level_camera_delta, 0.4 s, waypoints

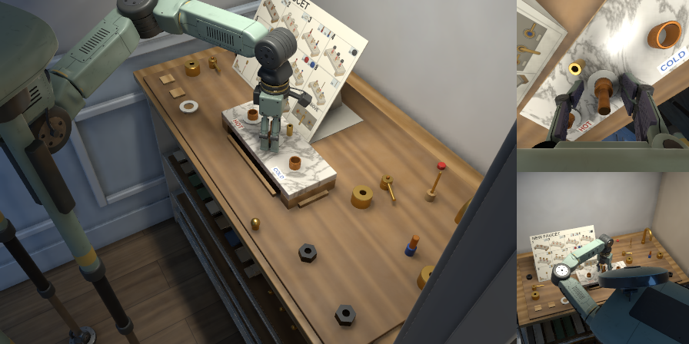R 35 753 823, 0 100 0, -26 0 -97, 63. Base. Camera 838, 0 73 68, 100 0 0

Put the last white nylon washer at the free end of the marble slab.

R500490500500500500503
